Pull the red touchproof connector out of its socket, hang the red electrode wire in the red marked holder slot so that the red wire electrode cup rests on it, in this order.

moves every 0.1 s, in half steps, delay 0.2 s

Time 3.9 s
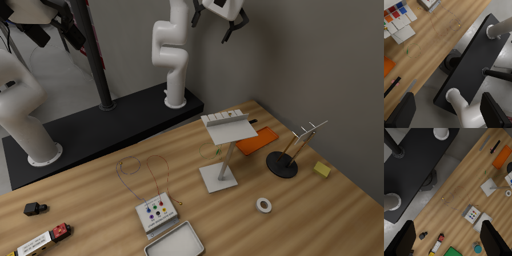C547 R436550352528592529593482467089e341547376 L515558400466592480409473530089e497548496

hold
R502504498500502500500
R507512495500508498495
R513522488502514498500
R520530484502522498493
R527540481505528497500
R531550478505534495495
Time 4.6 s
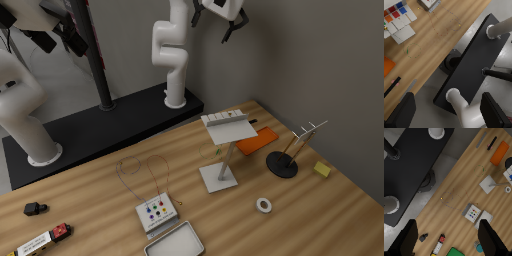C547 R439554349531591527589482458079e339547378 L515558400466592480409472530089e497548496

R533554472503538495500
R537556473503540495495
R536556475503540495500
R535556471505540495495
R537556473505538495500
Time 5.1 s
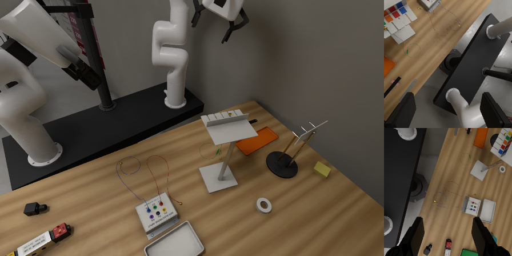C547 R448568343542589518569482430069e336549383 L515558400466592480409472530089e497548496

R535554473504540493495
R535556473504540493500
R537556473503540495495
R537558471503540495500
R536556475503538495495
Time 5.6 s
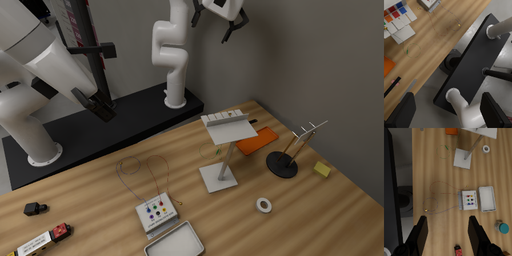C547 R457583335550586506540483410054e337549386 L515558400466592480409473530089e497548496

R535556473504540493500
R535558473505540495495
R535558473505540495500
R535556471503540495496
R537560473503540495500
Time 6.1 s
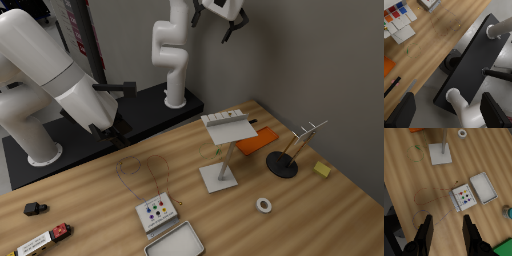C547 R467598328553584492505487401044e343547387 L515558400466592480409473530089e497548496

R535556473503540495495
R535556473503538495500
R535556473503538495495
R535558473505540495500
R535556473503540495495
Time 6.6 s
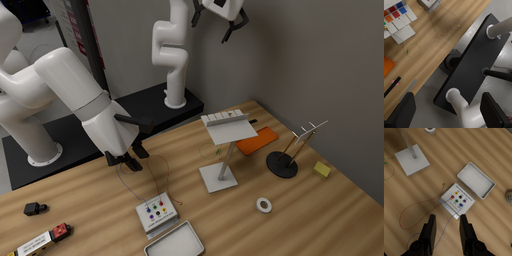C547 R476613321550583476469492405030e356545384 L515558400466592480409473530089e497548496

R535556473503538495500
R536556475505538495497
R534552477505536495500
R529544480503530495500
R520534484501524496500
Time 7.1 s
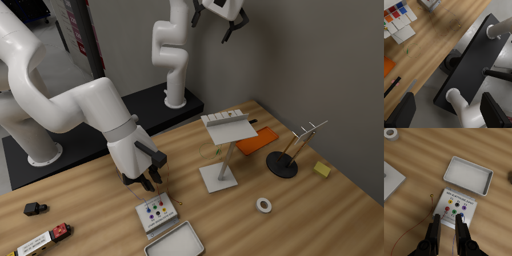C547 R485628314543583464438497421022e369545372 L515558400466592480409473530089e497548496

R515522487501518496500
R510512494
R503506497502504500497
R500500500500502500497
R500498500500500500500
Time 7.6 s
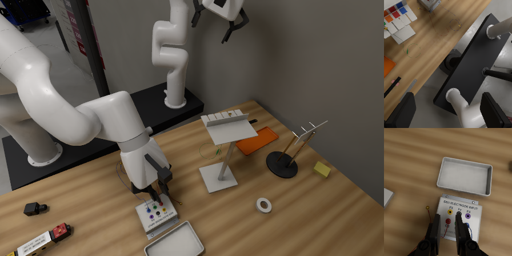C547 R488634311539582459428500430021e373546364 L515558400466592480409473530089e497548496

hold
hold
hold
R502506500
R502516498
R503530497
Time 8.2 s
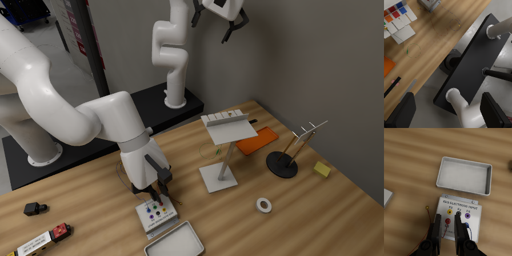C547 R488633311539582459428500430019e374546363 L515558400466592480409473530089e497548496

R501540494
R500540498
R500532500
R502522500
R502516500
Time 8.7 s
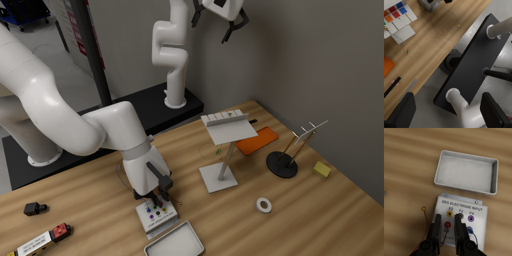C547 R488642310539582459428500431019e377548357 L515558400466592480409473530089e497548496

R500506498
hold
hold
R500500500500500500481
hold
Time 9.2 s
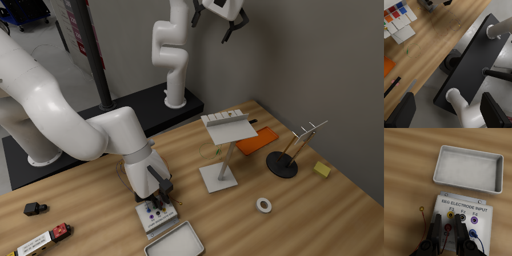C547 R489644310539582459428500430019e378548356 L515558400466592480409473530089e497548496

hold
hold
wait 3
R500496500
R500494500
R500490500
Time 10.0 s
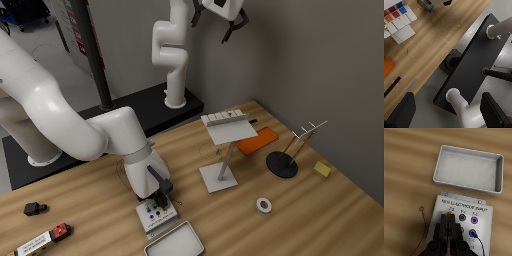C547 R489644310539582459428500430004e378548356 L515558400466592480409473530089e497548496

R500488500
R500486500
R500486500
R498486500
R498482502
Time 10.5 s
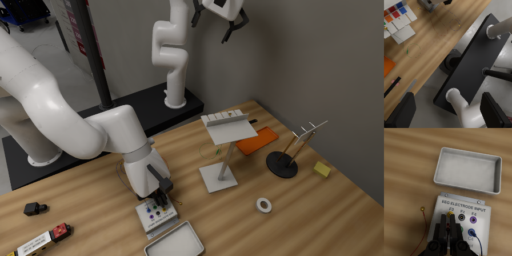C547 R489642310539582459428500430005e377548357 L515558400466592480409473530089e497548496

R502480502
R500488502
R498492498
R500498500
hold
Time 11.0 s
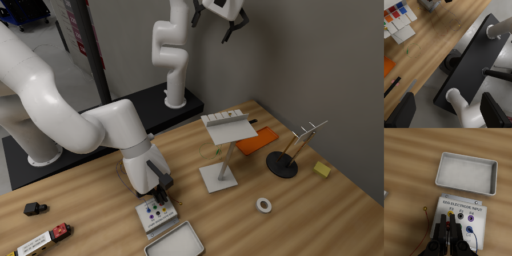C547 R489638310539582459428500430004e375547360 L515558400466592480409472530089e497548496

hold
R502500509498500498500
R508500520497500497500
R515500542493500494500
R522498560490500490500
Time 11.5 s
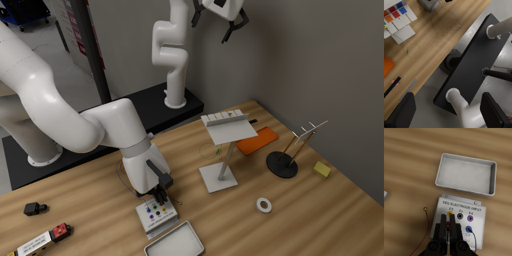C547 R489638311540582459428500430004e375547360 L515558400466592480409473530089e497548496

R524500577487500487500
R527504584485500486500
R526518577486500489500
R522532560490500492500
R511546533495500495500
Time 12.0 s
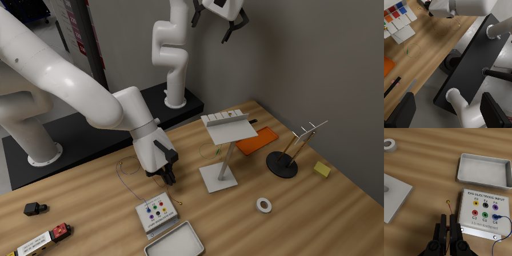C547 R495639329548572451428500430004e378547363 L515558400466592480409473530089e497548496

R503548513
R500540502e520512474
R500524500500500500510e513508480
R502510502
hold
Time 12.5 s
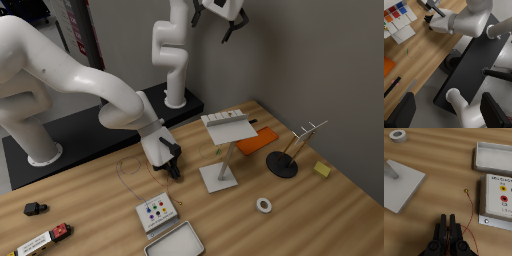C547 R497649335550569448428500430004e383550358 L515558400466592480409473530089e497548496

hold
hold
hold
hold
hold
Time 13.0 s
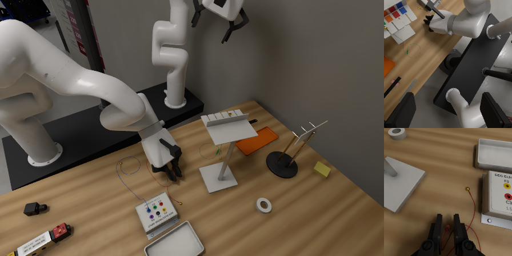C547 R497650335550569448428500430016e384550357 L515558400466592480409473530089e497548496

R498490502500498500500
R497478503502496502500
R495462503503490507500
R496456499506486511500
R500462482509480516500
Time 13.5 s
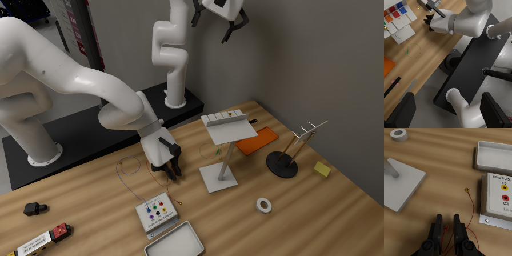C547 R497647336551570450430499429016e381548360 L515558400466592480409472530089e497548496

R509478469512474519500
R512494455512472519500
R516502454512470519497
R517508452510470519500
R515510450510470519500
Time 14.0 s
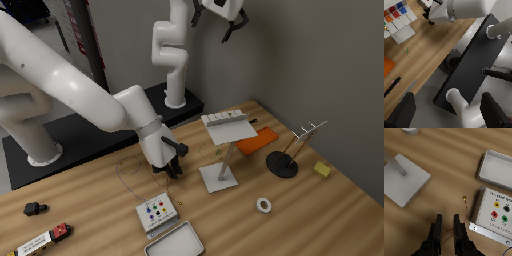C547 R498641330548581466447496415016e379549356 L515558400466592480409473530089e497548496

R514512454510470519500
R516512456510472519500
R511522468511474517500
R507530477509478514500
R503530486506486510500
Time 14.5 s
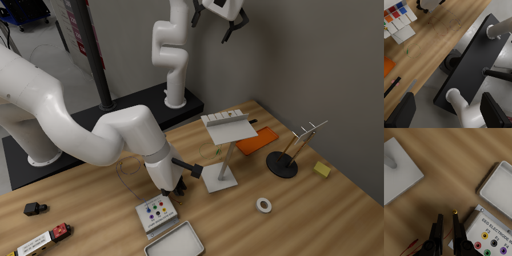C547 R502643318539591486472498404013e382556339 L515558400466592480409473530089e497548496

R503522497503492507500
R502514502
hold
hold
hold
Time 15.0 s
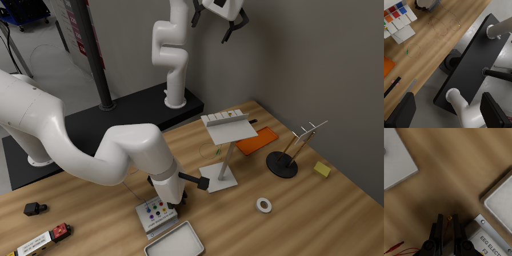C547 R503649315533594494481500402013e384560334 L515558400466592480409473530089e497548496

hold
hold
hold
hold
hold
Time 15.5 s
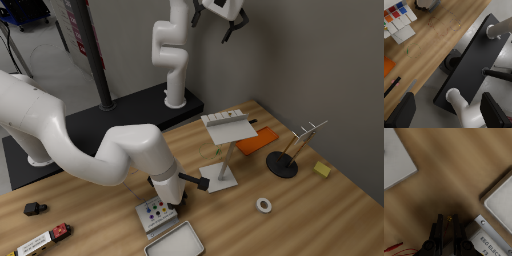C547 R503649315533594493481500402013e384560334 L515558400466592480409473530089e497548496

hold
hold
hold
hold
hold
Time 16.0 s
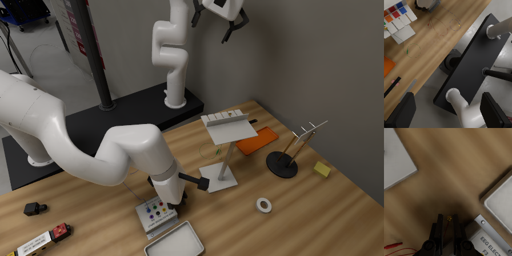C547 R503649315533594493481500402013e384560334 L515558400466592480409473530089e497548496

hold
hold
hold
hold
hold
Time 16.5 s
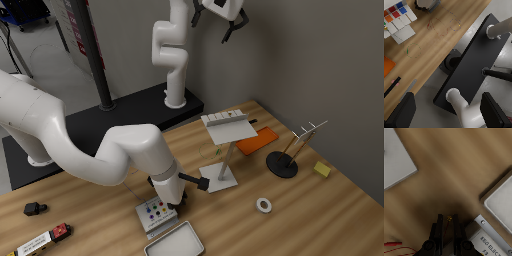C547 R503649315533594493481500402013e384560334 L515558400466592480409473530089e497548496

hold
hold
hold
hold
hold
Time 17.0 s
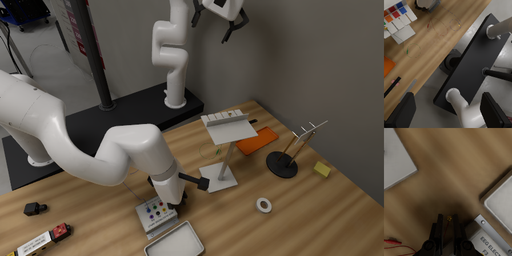C547 R503649315533594493481500402013e384560334 L515558400466592480409473530089e497548496

hold
hold
hold
hold
hold
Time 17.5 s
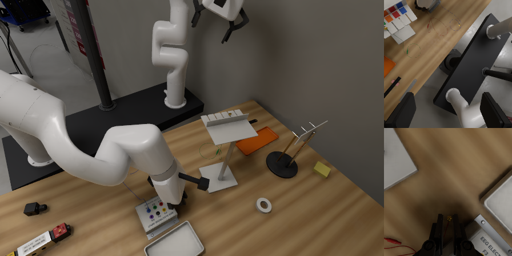C547 R503649315533594493481500402013e384560334 L515558400466592480409473530089e497548496

hold
hold
hold
hold
hold
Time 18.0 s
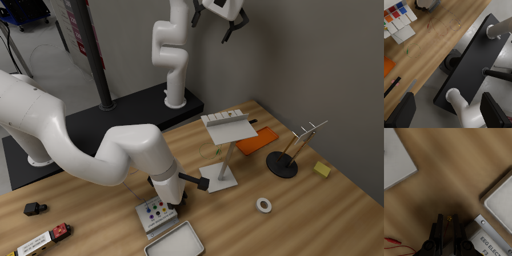C547 R503649315533594493481500402013e384560334 L515558400466592480409473530089e497548496

hold
hold
R498504500
R498510500
R498512500
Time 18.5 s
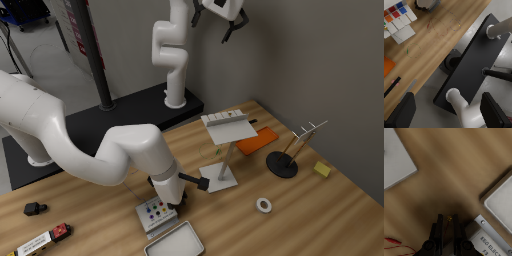C547 R503649315533594493481500402013e384560334 L515558400466592480409473530089e497548496

R500512500500502500500
R502510500
R502512502e502506490
R500512498
R500512498
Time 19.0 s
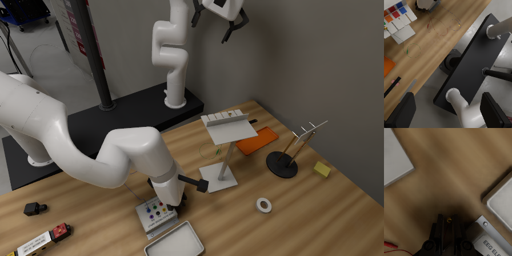C547 R503653315533594493480500402013e385561333 L515558400466592480409473530089e497548496

R500512500
R500500500
hold
hold
hold
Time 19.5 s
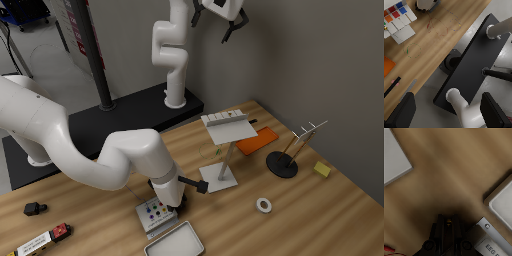C547 R503653315533594493480500402013e385562332 L515558400466592480409472530089e497548496

hold
hold
R500504500
R500508500500500500487
hold
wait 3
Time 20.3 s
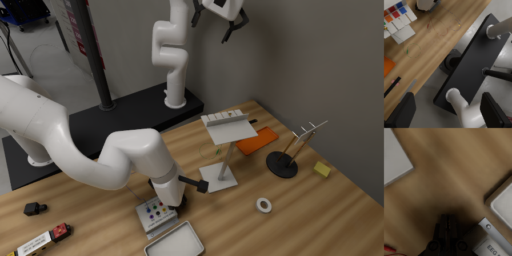C547 R503653316533594493480500402000e385562332 L515558400466592480409473530089e497548496

R498510500
R498508500
R498500500
R498488500
R498472500
R502460500
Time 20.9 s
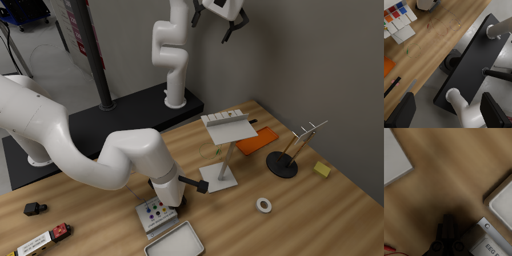C547 R503653315533594493480500402000e385561332 L515558400466592480409472530089e497548496

R502472500
R500490500500500500500
hold
hold
R500502500500500498500
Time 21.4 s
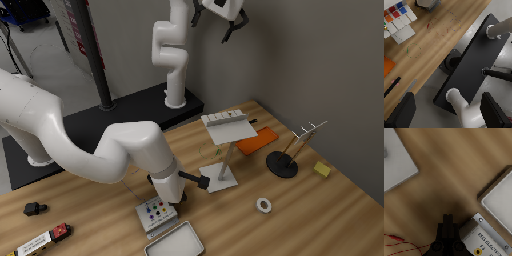C547 R503647315533594493480500402000e383560334 L515558400466592480409472530089e497548496

R498502500499500494510
R498504500496502489508
R500504502495504485511
R500508502498504483500
R496508499498502483504
R498504500497502487500
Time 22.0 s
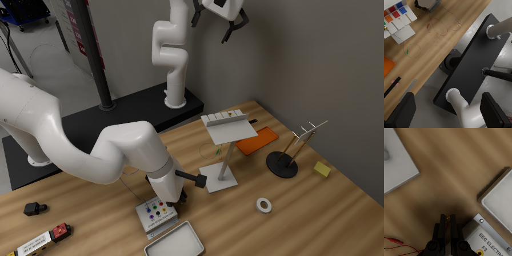C547 R503648316541591490478499402011e381558336 L515558400466592480409472530089e497548496

R499502504498500491500
hold
hold
hold
hold
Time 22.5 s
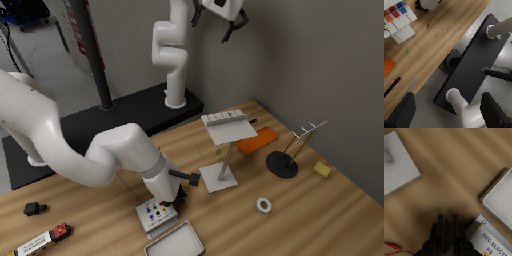C547 R502649316549587488478500403012e381557337 L515558400466592480409472530089e497548496

hold
R500504500500502500500
R500508500500504500500
R500510500500504500500
R500508500500504500500
R500510502
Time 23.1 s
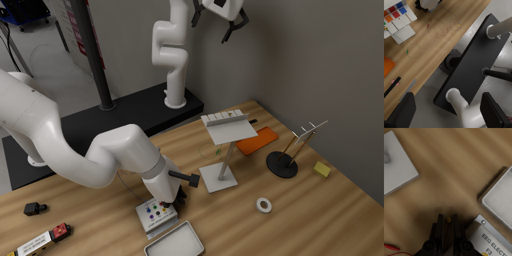C547 R502650316548587488476500403012e382557337 L515558400466592480409473530089e497548496

R502510502500502500500
R500512500
R500510500
R500510500
R500510502
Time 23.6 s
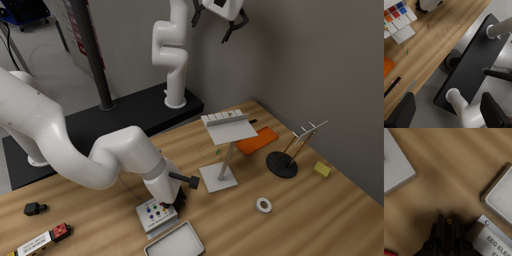C547 R503653316548587487474500403012e383558337 L515558400466592480409473530089e497548496

R500500500
hold
hold
hold
hold
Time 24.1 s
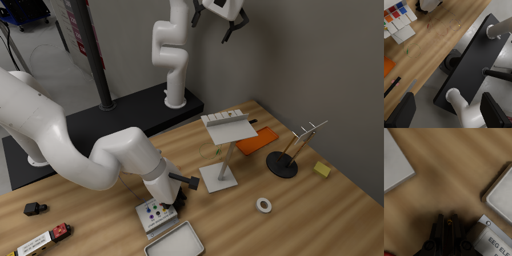C547 R503653316548587487474500403012e383558337 L515558400466592480409473530089e497548496

hold
R500504500
R500508500500500500488
R500510500
hold
R497510495500502500500
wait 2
R497508495
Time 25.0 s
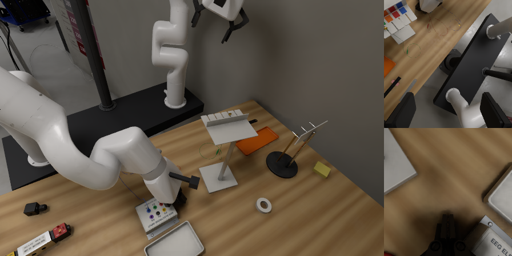C547 R503653316549586487474500403001e384558338 L515558400466592480409473530089e497548496

R497498495
R497486495
R498470498
R502460502
R500474500
R500492500
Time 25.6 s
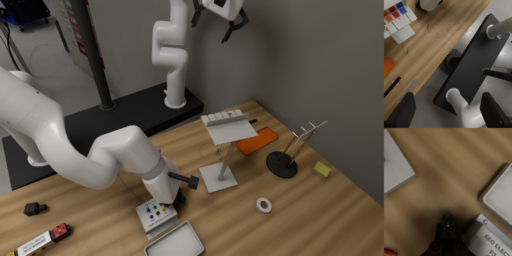C547 R503649316549586487474500404001e381556339 L515558400466592480409472530089e497548496

hold
R502498502
hold
R500496498
R500486500498504498500
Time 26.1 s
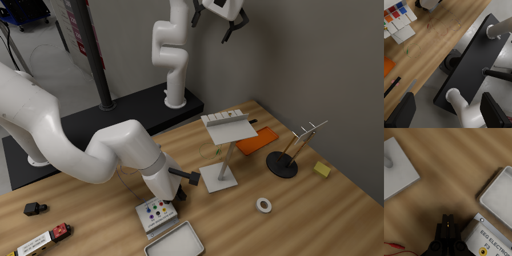C547 R503647316548586487474500404001e381556339 L515558400466592480409472530089e497548496

R500472502495508495500
R501454513490512490500
R500442527487518487500
R501434549483524482500
R500436566481526482500
